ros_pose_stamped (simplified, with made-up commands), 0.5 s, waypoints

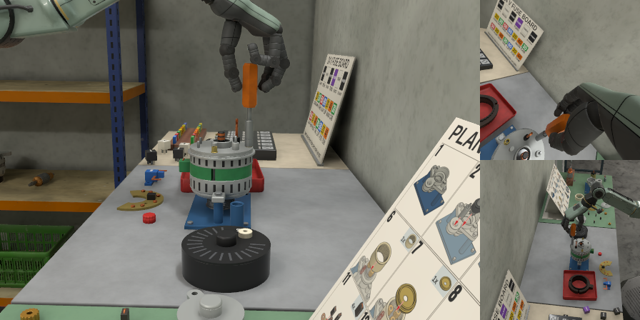R 651 -204 256, 0 0 -100, 98 -21 0, 34, tips 19 30 149, 31 83 150, 8 83 150, -13 49 79. Base. Camera 237 -950 323, 45 86 -25, 89 -46 2
pose: {position: {x: 0.6515, y: -0.2037, z: 0.2560}, orientation: {x: 0.778, y: 0.628, z: -0.002, w: 0.002}}
gripper: {position: 0.0343}
thumb: {thumb_x: 0.0194, thumb_y: 0.0295, thumb_z: 0.1486}
index: {index_x: 0.0310, index_y: 0.0833, index_z: 0.1502}
middle: {middle_x: 0.0078, middle_y: 0.0825, middle_z: 0.1498}
ring: {ring_x: -0.0134, ring_y: 0.0485, ring_z: 0.0793}
base: {forward: 0.0000, left: 0.0000, turn_left: 0.000}

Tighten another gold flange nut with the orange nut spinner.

pose: {position: {x: 0.6519, y: -0.2043, z: 0.2563}, orientation: {x: 0.529, y: 0.849, z: 0.000, w: 0.002}}
gripper: {position: 0.0198}
thumb: {thumb_x: 0.0194, thumb_y: 0.0368, thumb_z: 0.1486}
index: {index_x: 0.0310, index_y: 0.0759, index_z: 0.1503}
middle: {middle_x: 0.0078, middle_y: 0.0752, middle_z: 0.1498}
ring: {ring_x: -0.0134, ring_y: 0.0485, ring_z: 0.0790}
base: {forward: 0.0000, left: 0.0000, turn_left: -0.001}
